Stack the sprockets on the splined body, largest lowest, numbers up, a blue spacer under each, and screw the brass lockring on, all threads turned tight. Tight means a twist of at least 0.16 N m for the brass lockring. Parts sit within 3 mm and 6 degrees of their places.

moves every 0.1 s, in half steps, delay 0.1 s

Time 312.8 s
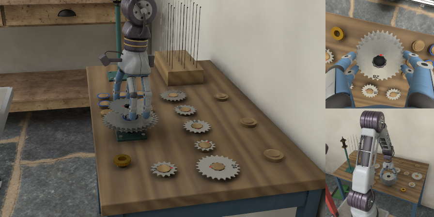C525 R477606489491599494458502591107t519437648i518560648m482560648r482438647e428467479

R498500498501500496500t500503501i500493501
R498500500503500492500
R498502500504500490500
R498500500503500492500
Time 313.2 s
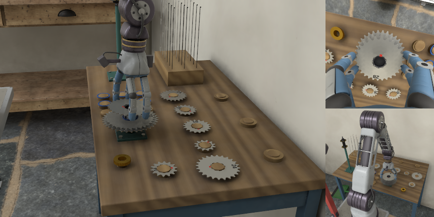C525 R476606489495600495458502591107t518437648i518560648m482560648r482438647e427466478

R500500500
R500500500502500498500r500511501
R500500500
hold
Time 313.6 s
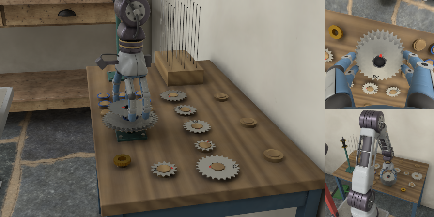C525 R476607489497600497458502591107t519437648i518560648m482560648r482438647e426466478

Rr500510502
hold
hold
R500506500500500498500
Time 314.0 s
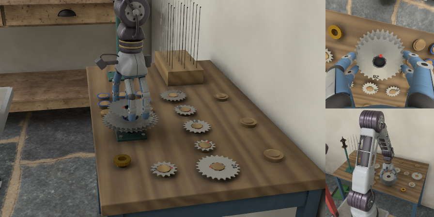C525 R476607489497600497458502591107t519437648i518560648m482560648r482438647e426466478

R500514500
R500520500500500498500
R500518500
R500512500
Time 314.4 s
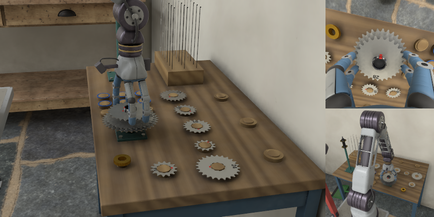C525 R476610489499600497458502591107t519437648i518560648m482560648r482438647e429467478

hold
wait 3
R500500500t500502501i500496501m500497501r500505501
Rt500499500i500500501m500500501r500500501
Ri500501500m500501500r500499500
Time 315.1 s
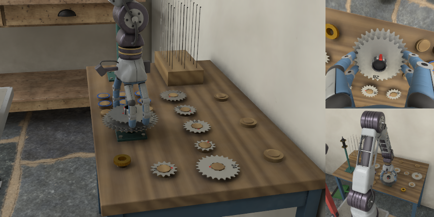C525 R476611489499600497458502591109t519436648i518561648m482561648r482438647e429468478

hold
Rt500499500i500501500m500501500r500499500
Rt500497500i500504500m500504500r500496500
Rt500495499i500507499m500507499r500494499
Rm500506499
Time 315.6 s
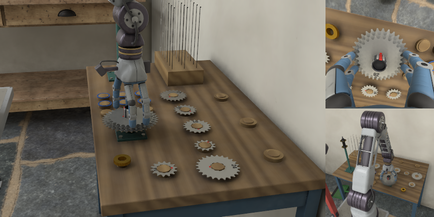C525 R476611489499600497458502591114t519434648i518564648m482564648r482435647e429468478

Rt500497499i500504499m500505499r500497499
hold
hold
hold
hold
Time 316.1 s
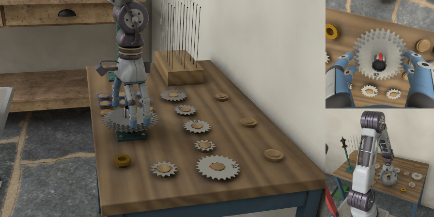C525 R476611489499600497458502591123t519430647i518569647m482569647r482431646e429468478

hold
R500480500500520500500t500504500i500497500m500497500r500504500
R500460502500542500500t500508500i500494500m500494500r500507500
R499436508500562498500t500510500i500491500m500491500r500510500
R496432522502574498500t500510500i500490500m500490500r500510500
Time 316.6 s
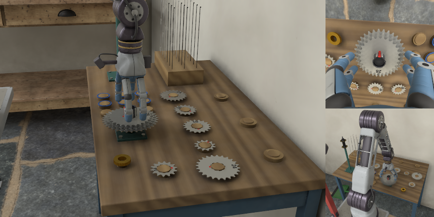C525 R476604490498600497482502598109t519438647i518563647m482563647r482438647e424464477

R490464557502580498500t500507500i500489500m500490500r500511500
R484512593500582500500t500505500i500489500m500489500r500511500
R481544610500582500500t500505500i500489500m500489500r500512500
R481550610500582498500t500506500i500489500m500489500r500511500
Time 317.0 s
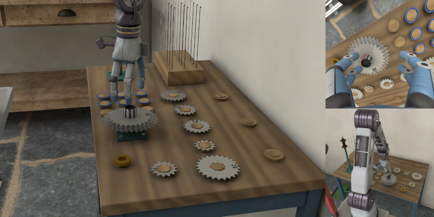C525 R474601503498600499532502595089t519446647i518551647m482552647r482450647e420463481

R482554608502584498500t500507500i500489500m500489500r500511500
R480552606502584498500t500508500i500489500m500489500r500511500
R482546592502584498500t500508500i500488500m500489500r500512500
R487540579500580498500t500509500i500490500m500489500r500505500
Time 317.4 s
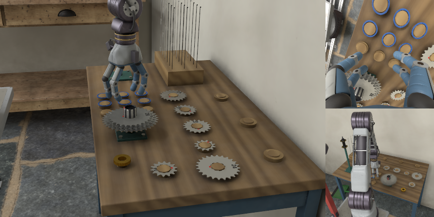C525 R470613527499600500583501556064t519456647i518536647m482537647r482465647e426471498

R491534553500570498500t500508500i500495500m500495500r500505500
R494526534500554498500t500509500i500497500m500496500r500503500
R498514514502532500500t500505500r500503500
R499504504t500505500
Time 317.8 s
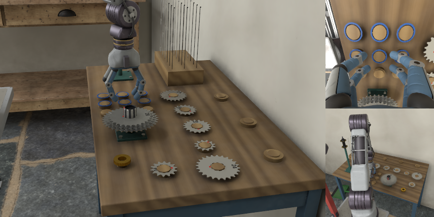C525 R468618535500600500598500520048t519466647i518531647m482531647r482469647e428475505

Rt500503499i500496499m500496499r500503499
Rt500508498i500489497m500488497r500511497
Rt500502500i500500499m500500499r500500501
Ri500503501m500503501r500497501
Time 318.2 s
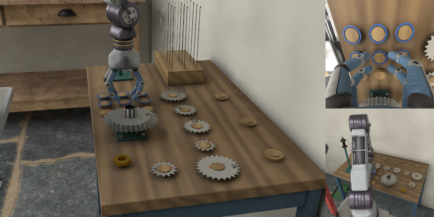C525 R468618535500600500598500519036t519472646i518524645m482524645r482476645e428475504

hold
hold
R500512500i500501500m500501500
R500522500
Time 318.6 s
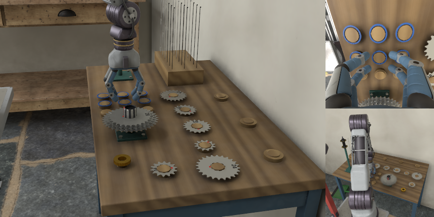C525 R468619535500600500598500519043t519470647i518529647m482529647r482471647e429476505

R500526500
R498520500
R500514500
hold
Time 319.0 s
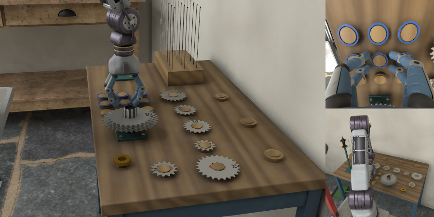C525 R468623535500600500598500519043t519470647i518529647m482529647r482471647e431478507

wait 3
Rt500504500i500496500m500496500r500503500
Rt500507500i500493500m500493500r500507500
Rt500510500i500490500m500490500r500510500
Rt500505500i500495500m500495500r500505500
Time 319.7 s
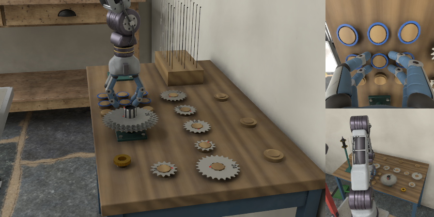C525 R468623535500600500598500519033t519475647i518525647m482525647r482475647e431478507

Rt500505500i500495500m500495500r500505500
Rt500503499i500496499m500496499r500503499
Rt500504498i500495498m500495498r500505498
Ri500495498
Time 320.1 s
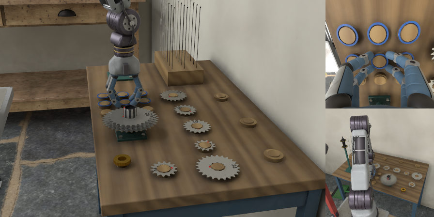C525 R468623535500600500598500519026t519479647i518521647m482521647r482479647e431478507

Rr500503499
hold
hold
R500488500
R500474498
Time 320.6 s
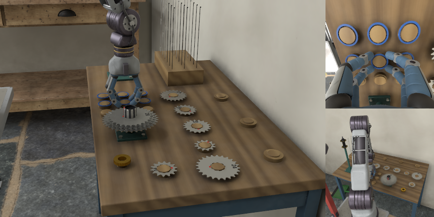C525 R468622535500600500598500519026t519479646i518521646m482520646r482479646e431478506

R503464482
R506462463502500500500
R511458435504500501500
R515458411504500501500
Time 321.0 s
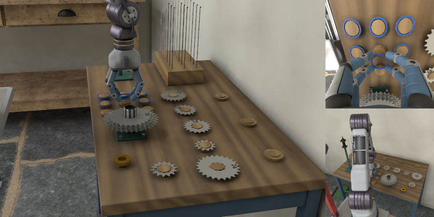C525 R470615528500600502598500519026t519479646i518521646m482520646r482479646e427472499

R518456394504500501500
R519456388504500503500
R519456386506500503500
R519460390
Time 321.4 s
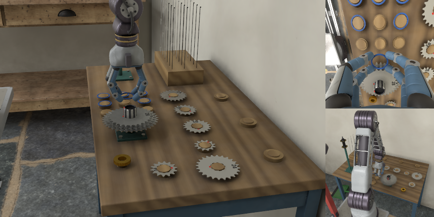C525 R473606505498600506598500519026t519479646i518521646m482520646r482479646e424465483

R517470401504500501500
R514486419504500501500
R509508449
R504522478502500500500
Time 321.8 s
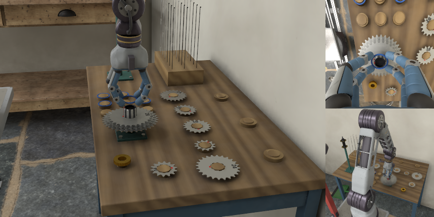C525 R476602489498600509598500519026t519479646i518521646m482520646r482479646e423463473

R501522496
hold
hold
hold
hold
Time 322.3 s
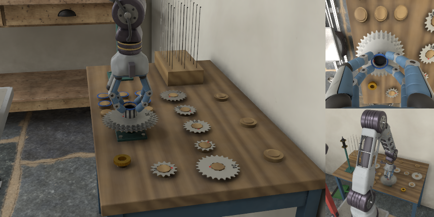C525 R476605488498600510598500519026t519479646i518521646m482520646r482479646e425465473

R500504500500500502500
R500506500
R502506500500500502500
hold
R502502502
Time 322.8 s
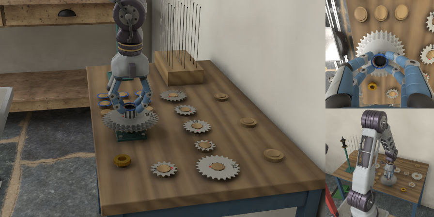C525 R476606488497600509598501519026t519479646i518521646m482520646r482479646e426465473

R497502504
R499502504496500499500
R502502502492500499500
R502502502490500498500
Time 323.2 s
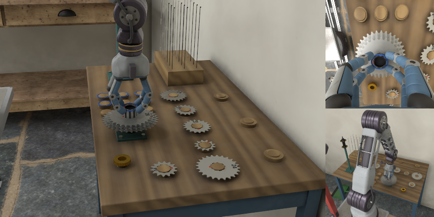C525 R476606489497600508598502519025t519479646i518521646m482520646r482479646e426465474

R500502500492500499500
hold
R500500500498500500500
hold
